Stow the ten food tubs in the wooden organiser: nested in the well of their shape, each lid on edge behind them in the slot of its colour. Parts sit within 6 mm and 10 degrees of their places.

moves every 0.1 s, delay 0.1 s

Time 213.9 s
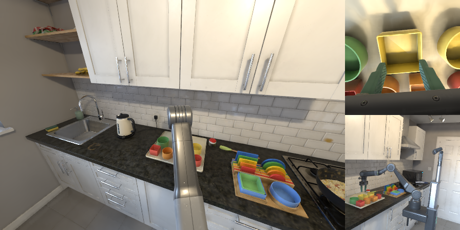C524 R514639452501600500594499467055e507551363

hold
hold
hold
hold
R503499498
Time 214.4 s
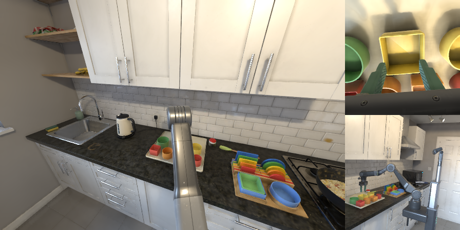C524 R514639452500600500594500467055e507552364

hold
R502499498
hold
hold
R500511498
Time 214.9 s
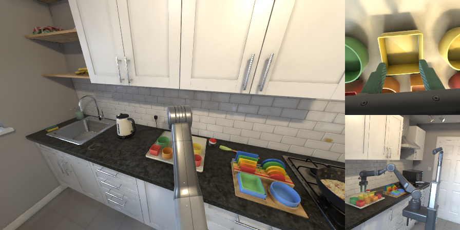C524 R514639452500600500594500467055e507551363

R500524497
R500532497
R500532498
R500528498
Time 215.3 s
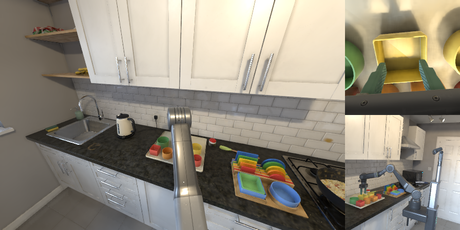C524 R514649451500600500594500467055e507554365

R500520498
R500511498
hold
hold
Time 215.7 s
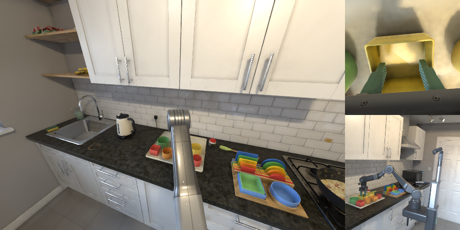C524 R514657451500600500594500467055e507557368

hold
R501499499501500500516
hold
hold
hold
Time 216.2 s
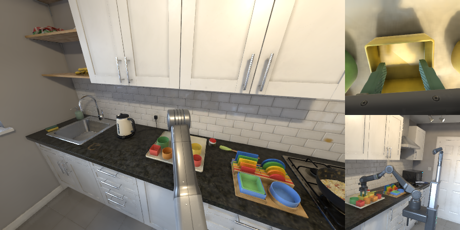C524 R514657451500600501594500467056e507557368

hold
hold
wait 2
R500489499
R501478498
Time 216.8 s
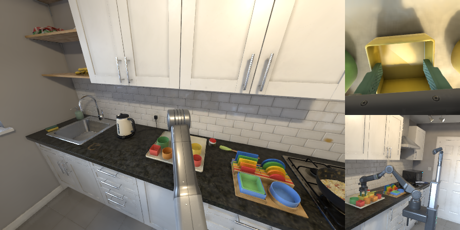C524 R514657451501600500594500467068e507557368

R506467494
R512463488
R525463476
R537468465
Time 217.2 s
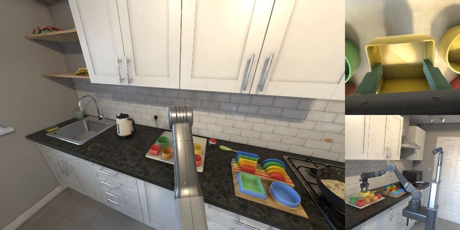C524 R517643448500600501594500467068e508551363

R547477458
R550485455
R551491455
R551493455
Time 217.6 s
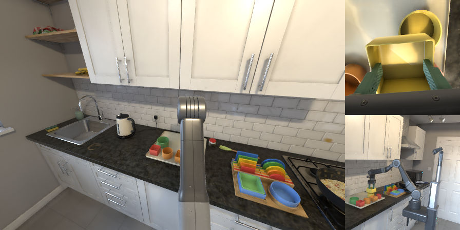C524 R537635430500600501594500467068e517538349

R552496455
R552498454
R552500455
R552500455
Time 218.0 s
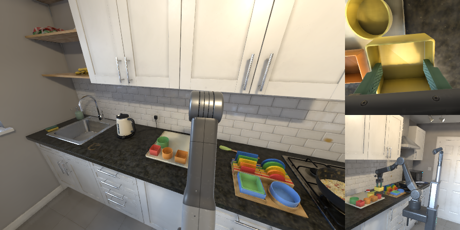C524 R559634412500600501594501467068e526530338

R552501455
R552502455
R552503456
R552504456
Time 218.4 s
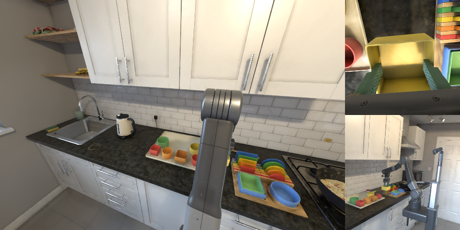C524 R581635393500600501594501467068e534527329

R551505456
R550507456
R547509460499500499500
R541511465
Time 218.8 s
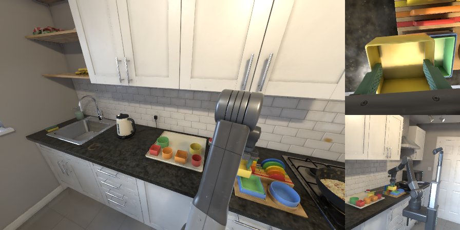C524 R603638375499600501594501467068e544527324

R530513474
R519515483
R508510492
hold
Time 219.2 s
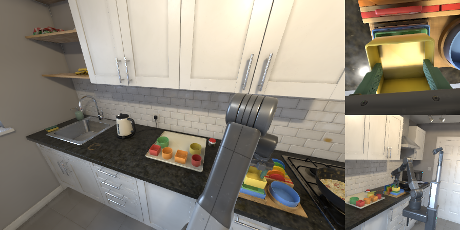C524 R614644365500600500594500467068e552529323

hold
hold
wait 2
R498499500
R497499500
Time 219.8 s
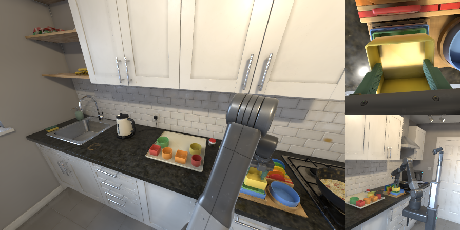C524 R614644365500600500594500467068e552529323

hold
hold
hold
R499505500
R499511499501500500500
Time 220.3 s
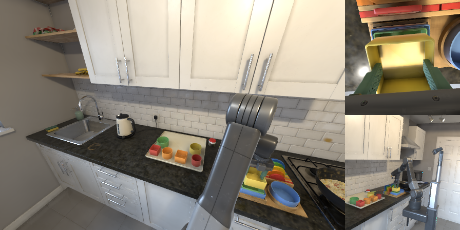C524 R614644365500600500594500467068e552529323

R499514499
R499514499
R499518499
R499522499
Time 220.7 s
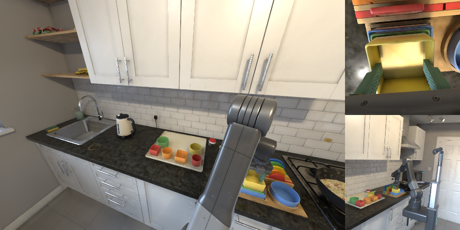C524 R614650365500600501594500467068e554531325

R499521500
R499518500
R498510499
hold
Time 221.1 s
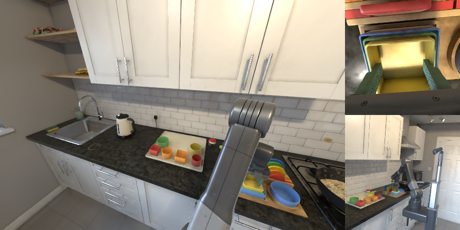C524 R614659365500600501594500467068e558535329

hold
hold
R499499500500500500490
R499499500500500500490
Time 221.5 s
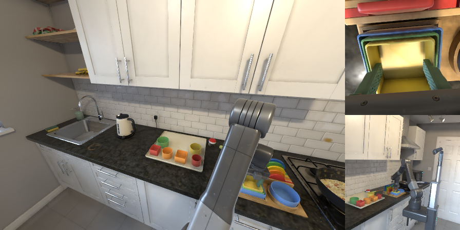C524 R614660365500600501594500467068e558535329

R499499499500500500490
hold
hold
R499499499500500499484
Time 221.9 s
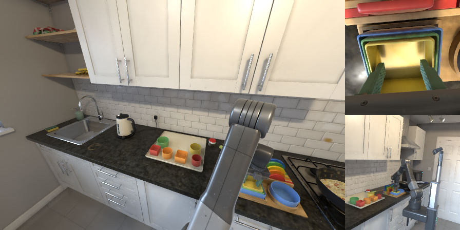C524 R614660365500600501594500467058e558535329

hold
hold
hold
hold
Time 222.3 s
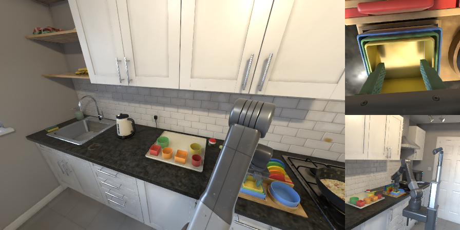C524 R614660365501600501594500467050e558535329

hold
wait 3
R499489500
R497479501
R484475507
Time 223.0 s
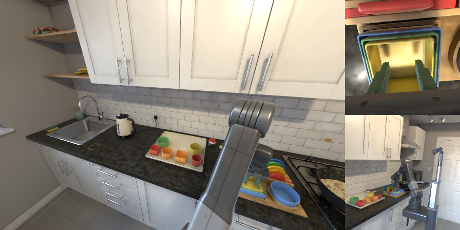C524 R614658365501600501594500467042e557534329

R469477514
R454482522
R445487528
R441491531
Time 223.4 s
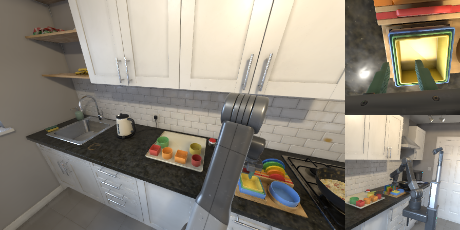C524 R603649371501600501594499467042e548529326

R440492531
R440492531500500501500
R440492532
R440492532
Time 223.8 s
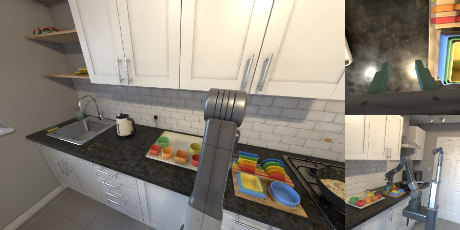C524 R578645385501600500594499467042e535526328

R441492532
R441491531
R441491531
R440491532
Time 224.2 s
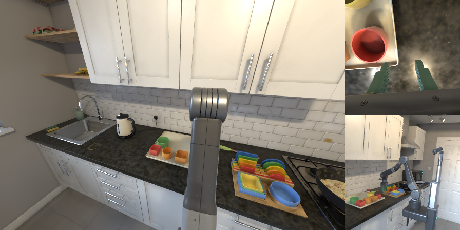C524 R553642398501600500594499467042e524526331

R441491531
R446491529
R453493525
R464498519
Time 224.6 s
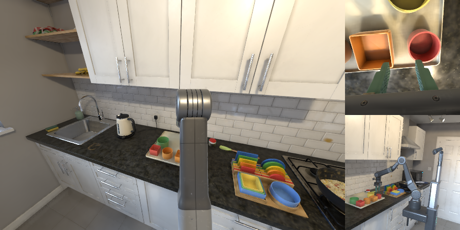C524 R528638411501600500594499467042e514528335

R474502513
R487502506500500501500
R496500501
hold
